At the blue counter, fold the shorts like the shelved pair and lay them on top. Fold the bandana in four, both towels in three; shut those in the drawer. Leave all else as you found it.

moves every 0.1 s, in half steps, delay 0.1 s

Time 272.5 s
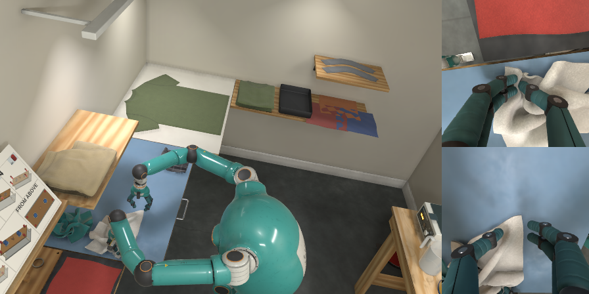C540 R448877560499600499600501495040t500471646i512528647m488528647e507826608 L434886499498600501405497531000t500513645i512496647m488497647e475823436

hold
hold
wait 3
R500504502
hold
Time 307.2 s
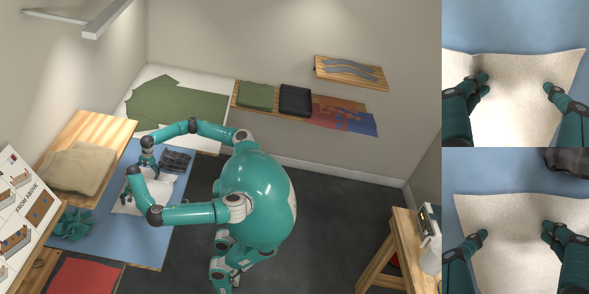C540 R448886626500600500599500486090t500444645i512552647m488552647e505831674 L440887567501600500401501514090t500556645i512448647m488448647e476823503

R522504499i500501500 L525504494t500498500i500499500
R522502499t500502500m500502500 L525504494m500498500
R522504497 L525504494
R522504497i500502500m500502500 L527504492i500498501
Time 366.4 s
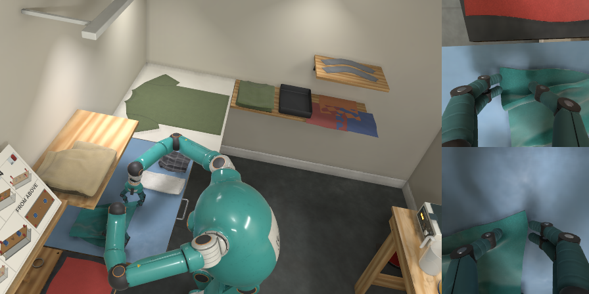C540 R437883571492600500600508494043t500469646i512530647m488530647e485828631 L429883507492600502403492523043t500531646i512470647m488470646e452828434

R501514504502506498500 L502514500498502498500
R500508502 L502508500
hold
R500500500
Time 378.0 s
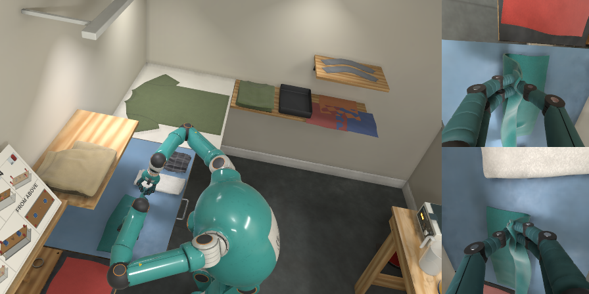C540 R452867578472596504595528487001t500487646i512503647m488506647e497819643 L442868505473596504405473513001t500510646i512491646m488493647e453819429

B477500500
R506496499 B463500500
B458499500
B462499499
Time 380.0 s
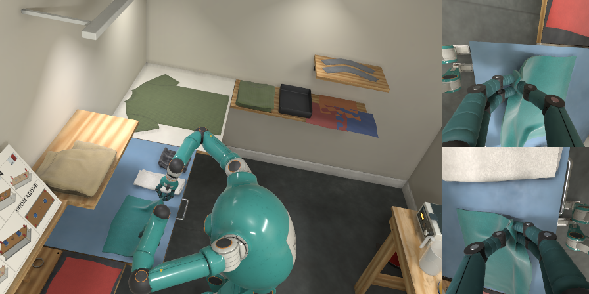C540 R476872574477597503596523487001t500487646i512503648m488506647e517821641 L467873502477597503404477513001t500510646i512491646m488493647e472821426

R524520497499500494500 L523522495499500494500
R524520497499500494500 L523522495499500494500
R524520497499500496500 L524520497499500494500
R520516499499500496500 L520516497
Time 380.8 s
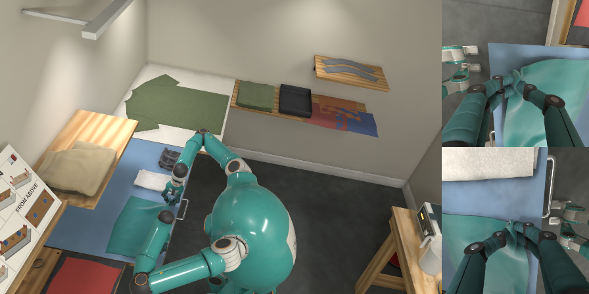C540 R484879573483598502598517486001t500487646i512503648m488506647e519825642 L475879500483598503402482514001t500510646i512491646m488493647e473826426

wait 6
R500500498t500515493i500490494m500490495 Lt500487494i500508496m500510495
Rt500502497i500504498m500503498 Lt500500498i500497499m500497499
Rt500488499i500516499m500518499 L500502500t500515500i500484500m500483500
Rt500482500i500520500m500518500 Lt500520500i500481501m500479500
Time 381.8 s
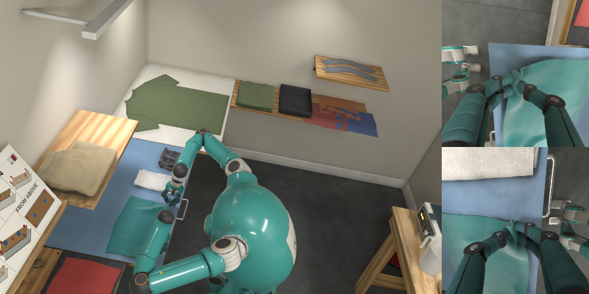C540 R484879573483598502598517486004t500487645i512506647m488509646e519825642 L475879500483598503402482514004t500511645i512489646m488491646e473826426

Rt500482501i500522500m500520501 Lt500519501i500483501m500481500
Rt500491500m500511500 Lt500510500i500491500
Ri500508500 Lt500503500m500496500
Li500499500
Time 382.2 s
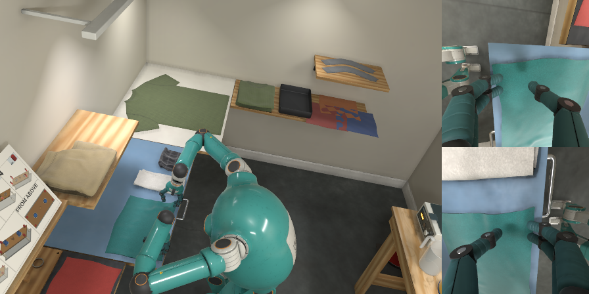C540 R484879573483598502598517486042t500469645i512528647m488529647e519825642 L475880500483598503402483514043t500531646i512471647m488471647e473826426

R500502500
hold
R502502500 L502502500
hold
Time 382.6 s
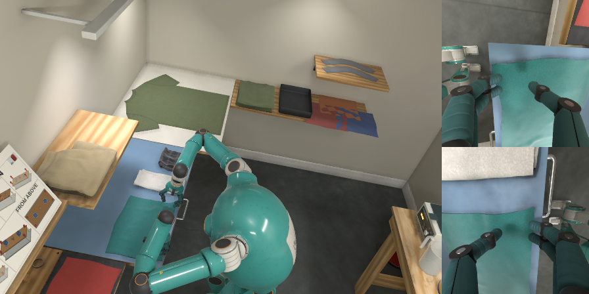C540 R484879573483598502598517486044t500469645i512530647m488530646e519825642 L475880500483598503402483514043t500531646i512470647m488470647e473826426

R500502500
R500502500 L500502500
R502502500
L502502500
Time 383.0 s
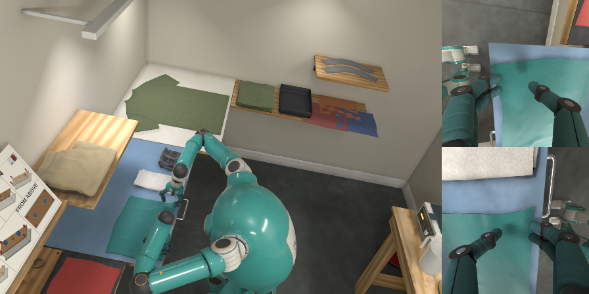C540 R485880573483598502598517486044t500469645i512530647m488530646e519825642 L475880500483598503402483514043t500531646i512470647m488470647e473827426

hold
R500502500
L500502500
R502502500
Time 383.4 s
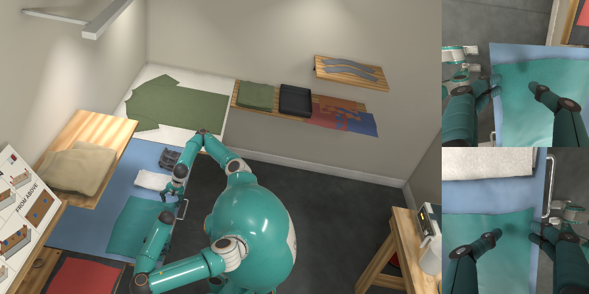C540 R485880573483598502598517486044t500469645i512530647m488530646e519825642 L476880500483598503402483514043t500531646i512470647m488470647e473827426

L502502500
R500502500
R500502500
hold
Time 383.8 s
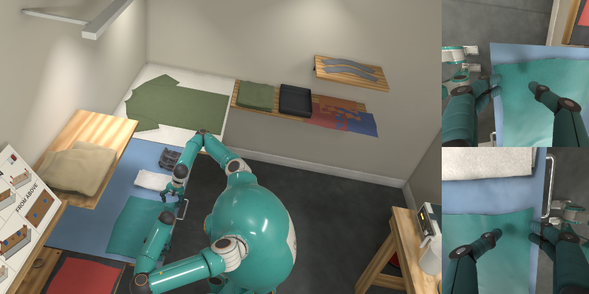C540 R485880573483598502598517486044t500469645i512530647m488530646e519826642 L476881500483598503402483514043t500531646i512470647m488470647e473827426

hold
R500492498500506498500 L490494501498506500500
R499486496497514496500 L479486507498514498500
R499482492495518497500 L466482515495518497500
R497484490495522495500 L457480522496522499500
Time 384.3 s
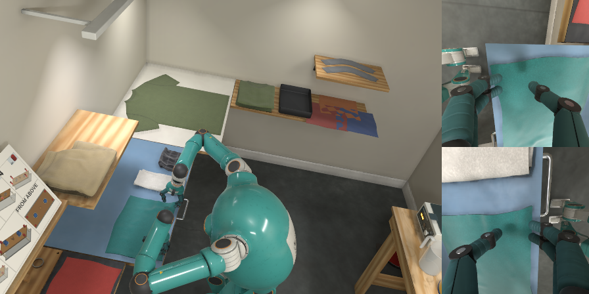C540 R485878572484599502597516480044t500469645i512530647m488530646e518825641 L473879501484599502403484520043t500531646i512470647m488470647e472825427

R497490490495528495500 L457486526494526499500
R498494488495530497500 L460494528494528499500
R498498486496532499500 L460498532494528499500
R496500486494532499500 L457498535494530501500
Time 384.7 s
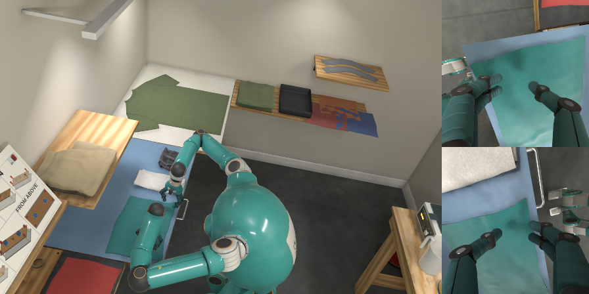C540 R485876570488599501592512462044t500469645i512530647m488530646e516825640 L464876506485599501408486537043t500531646i512470647m488470647e470824432

R496500484494532499500 L453498537494530501500
R498500484494532499500 L453500539494528501500
R498500484494530499500 L453500539494528501500
R496500484494530499500 L455500539494528501500
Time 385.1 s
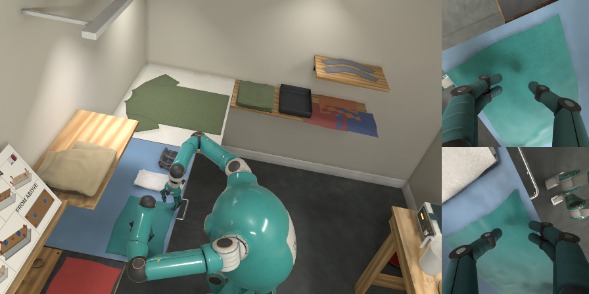C540 R484876567489599500580509440044t500469645i512530647m488530646e513827637 L454876514486599499419489557043t500531646i512470647m488470647e468823441

R496500484494532499500 L459498538494528501500
R496502484494532499500 L465500539494528499500
R498502484493530497500 L471502539494530499500
R497502482495528497500 L476502540494532499500
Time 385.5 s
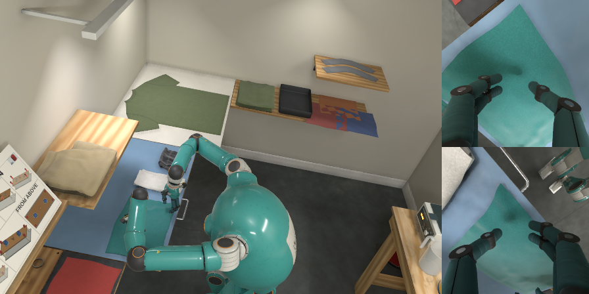C540 R483876563489599497561504421044t500469645i512530647m488530646e511830635 L445876524487599497435493575043t500531646i512470647m488470647e466821454

R495502480495528497500 L482502541494532499500
R495502480495528497500 L486504540494530499500
R495502480494528499500 L488504540492530499500
R495502480494528499500 L490504540492530497500
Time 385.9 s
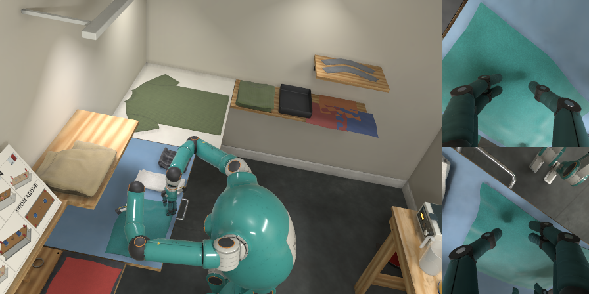C540 R482877559491600496543500410044t500469645i512530647m488530646e508832631 L440877532487599495454499589043t500531646i512470647m488470647e466820465

R495502480495528497500 L492504542493530497500
R495502480495528497500 L492504542493532497500
R495502480494530499500 L490504542493532497500
R495502482494528499500 L492504540494530499500
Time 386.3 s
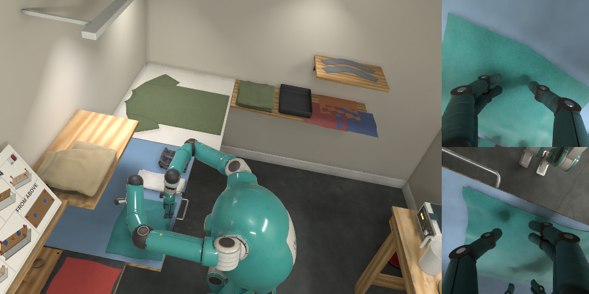C540 R481877555492599494525496403044t500469645i512530647m488530646e506834629 L439878540489599492474505596043t500531646i512470647m488470647e467819474

R498502484495522497500 L495504533496524499500
R498502488498516498500 L495502523496518499500
L496500513
R500500498500502500500
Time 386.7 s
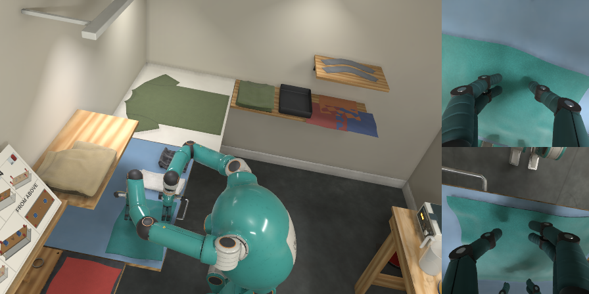C540 R481878551492599492507493401044t500469645i512530647m488530646e504836626 L437878547489599490493509599043t500531646i512470647m488470647e470819484

hold
hold
B501500499
B503498489
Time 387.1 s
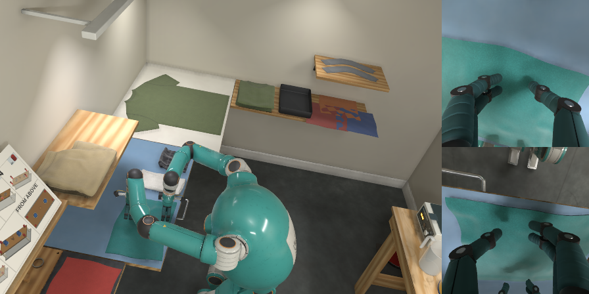C540 R480878551492599492506493400044t500469645i512530647m488530646e504836626 L437878548489599490493509599043t500531646i512470647m488470647e470819484

B508496472
B512493455
B515491447
B514491448
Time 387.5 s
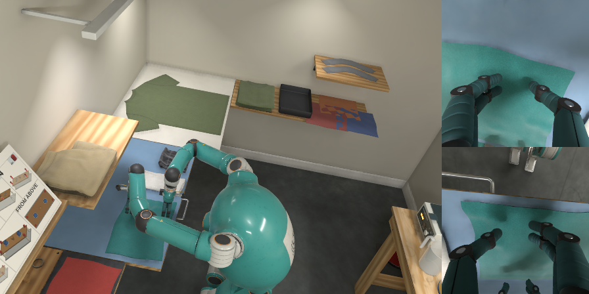C540 R481878560491599493499493400044t500469645i512530647m488530646e510836633 L437878560488599491501509600043t500531646i512470647m488470647e465819494

B511493458
B507497476
hold
hold
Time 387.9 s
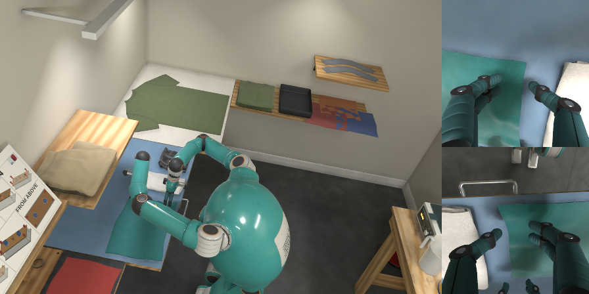C540 R483878576490599494486492401044t500469645i512530647m488530646e521836644 L440878581487599492513510599043t500531646i512470647m488470647e459819512

hold
hold
hold
hold
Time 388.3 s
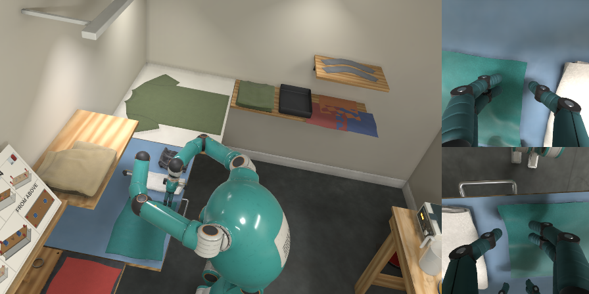C540 R483878575490599494487493401044t500469645i512530647m488530646e521836644 L440878580487599493513509599043t500531646i512470647m488470647e459819512

hold
R501506497 L499506498
R501514497 L499514498501500497500
R501518496 L499518496501500496500
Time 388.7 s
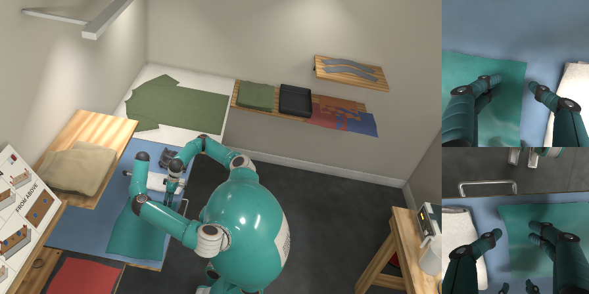C540 R483879575490599494487493401044t500469645i512530647m488530646e521836644 L439880580488599493513509599043t500531646i512470647m488470647e459820511

R501518496499502498500 L499516496501500496500
R502518495 L499516498501502496500
R502516495 L499516496
R501516496502500499500 L501518496499500498500
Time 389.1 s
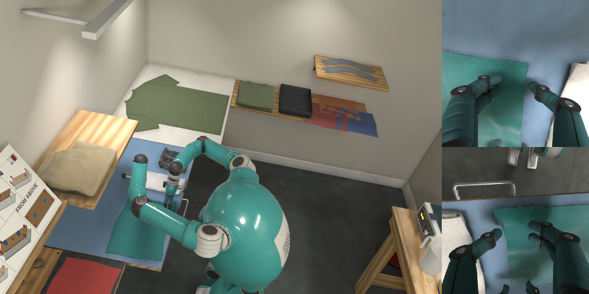C540 R483883574491599494486492401044t500469645i512530647m488530646e521838643 L439883580491599493514508599043t500531646i512470647m488470647e459821511

R501516497 L499516496501500497500
R501510497 L499510498501500497500
hold
hold
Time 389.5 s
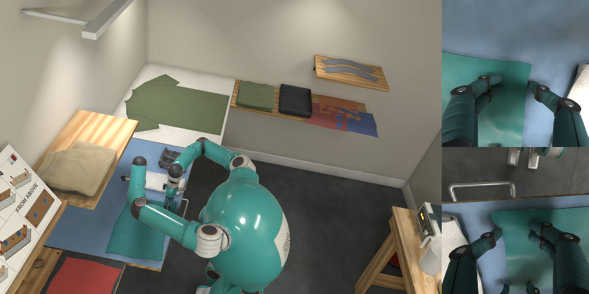C540 R484885573492600494486493401044t500469645i512530647m488530646e520840642 L439886579492599494514508599043t500531646i512470647m488470647e459823510

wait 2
R500504500 L500504500
R500506500 L500506500
R500506500 L498508501
R500506500 L498506501
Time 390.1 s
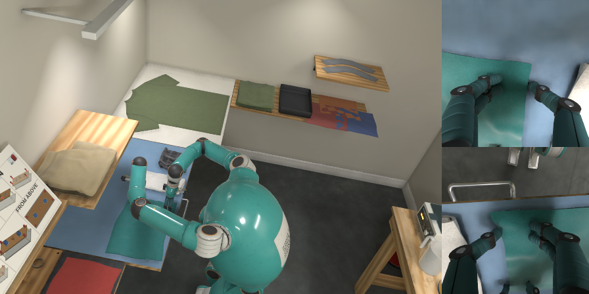C540 R483886573492599494486493401044t500469645i512530647m488530646e521840642 L439887579492599494514508599043t500531646i512470647m488470647e459824510

R500506500 L499508498
hold
R500506500t500500501
Ri500499500
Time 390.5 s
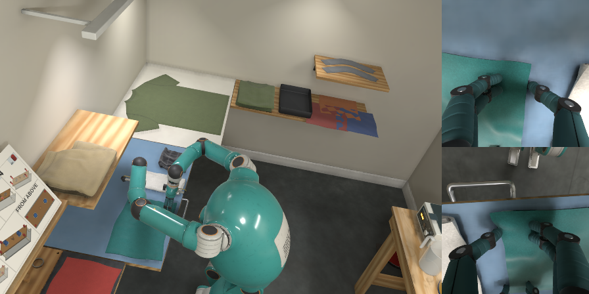C540 R483886573491599495486493401043t500469645i512530647m488530646e521841642 L439887579492600494514507599043t500530645i512470647m488470647e459824510

hold
Lt500501501
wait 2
Rt500505500i500495500m500495500 Lt500495500i500505500m500505500
hold
Ri500495500 Lt500495500i500505500m500505500
Rt500505500i500495500m500495500 Lt500495500i500505500m500505500
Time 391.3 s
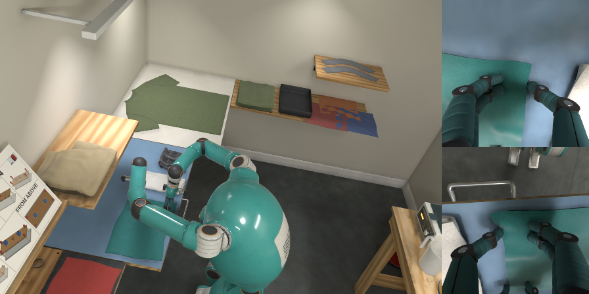C540 R483886573491600495486494401036t500473645i512526647m488526646e521841642 L439887579492600495514507599037t500528646i512474647m488474647e459824510

Rt500505500i500495500 Lt500495500i500505500m500505500
R500504500i500495500m500496500 Lt500495500i500505500m500505500
Rt500504500i500494500m500496500 L499506498t500495500i500505500m500506500
R500506500t500504500m500496500 Lt500495500i500505500m500506500
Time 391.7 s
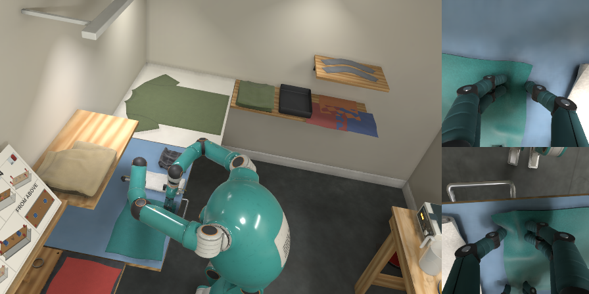C540 R483886573492599495486493401028t500477645i512523647m488522646e521841642 L439887579492600494514507599029t500525646i512479647m488478647e459824510

Rt500504500i500494500m500496500 Lt500495500i500505500m500506500
Rt500504500i500494500m500495500 L499508498t500495500i500505500m500506500
Rt500504500 Lt500495500i500505500m500506500
Rt500504500i500494499m500495500 Lt500495500i500505500m500506500
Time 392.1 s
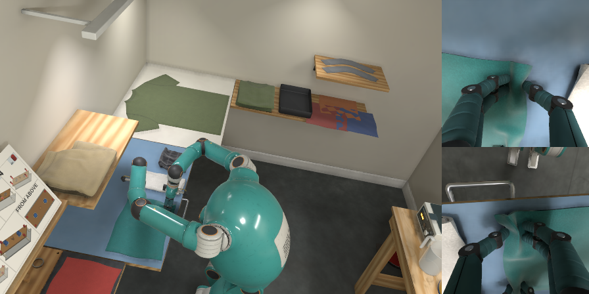C540 R483886573491599494486493401019t500482645i512518647m488517646e521841642 L439887579492599494514507599019t500519646i512484647m488483647e459824510

R499506503t500504500i500494500m500495500 Lt500495500i500505500m500506500
Rt500504500m500495500 Lt500495500i500506500m500506500
Rt500504500i500495500m500495500 Lt500494500i500506500m500506500
Rt500504500i500495500m500495500 Lt500494500i500506500m500501500
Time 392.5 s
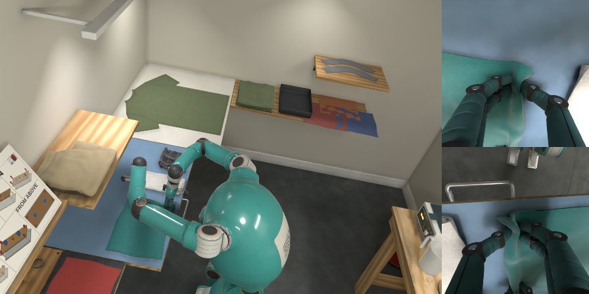C540 R483886573491599494486493401009t500487645i512513647m488512647e521841642 L439887579492599493514508599008t500514646i512489647m488488647e459824510

Rt500505500i500495500m500494500 Lt500493499i500508499
Rt500505500i500498500m500494500 L500508500t500497499i500504498m500503499
Rt500506500i500500499m500493500 L500506500t500491496i500509496m500508497
Rt500502499i500498499m500497499 Lt500486493i500513494m500513495
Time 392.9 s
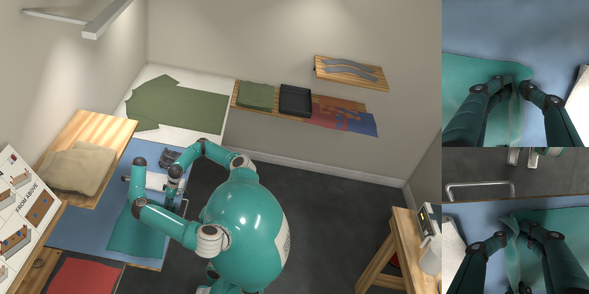C540 R483886573491599494486493401005t500489646i512511647m488510648e521841642 L439887579492599494514507599006t500512647i512490649m488488647e459824510

Rt500508496i500493498m500492496 L500508500t500482491i500516493m500514494
R501506502t500514493i500488496m500487494 Lm500512495
Rt500517492i500486495m500485494 Li500514494
Rm500486494
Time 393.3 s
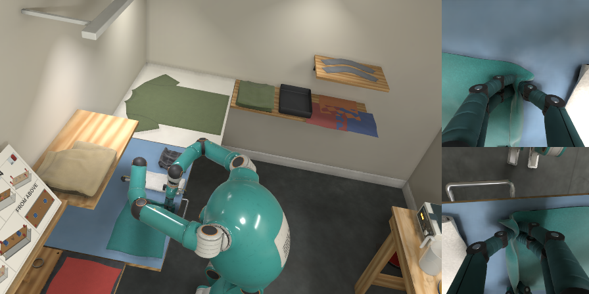C540 R483886573491599494486493401002t500490646i512510646m488508647e521841642 L439887579492599494514508599001t500510645i512492647m488493646e459824510

hold
R501506502 L500508500
hold
R501506502499500498500
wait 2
R501508502 Lt500484493
hold
R501506502
hold
